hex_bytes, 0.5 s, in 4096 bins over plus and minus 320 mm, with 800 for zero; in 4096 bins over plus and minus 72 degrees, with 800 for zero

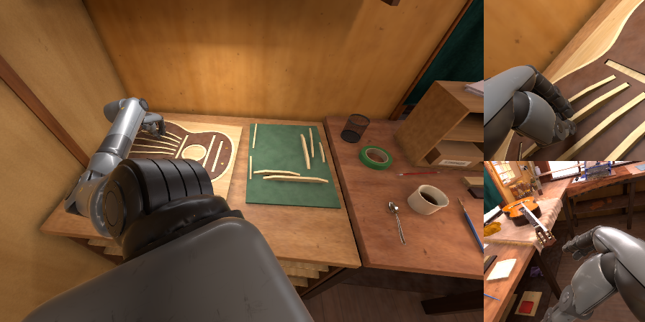R 521 232 -287, 14 65 75, 98 3 -21, 96, tips 17 -13 122, 29 106 123, 6 107 125, -18 107 121. L -364 572 669, -2 100 7, -36 6 -93, 2, tips 17 -36 123, 24 -54 125, 6 -55 124, -14 -43 56. Base. Head 62 48. Camera 1477, 0 75 67, 100 0 0

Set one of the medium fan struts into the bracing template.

8008008008008008000008008008008008008008008008008008008008037FC81D80883C819FFF800800800800800800800800800800800800800800800800800
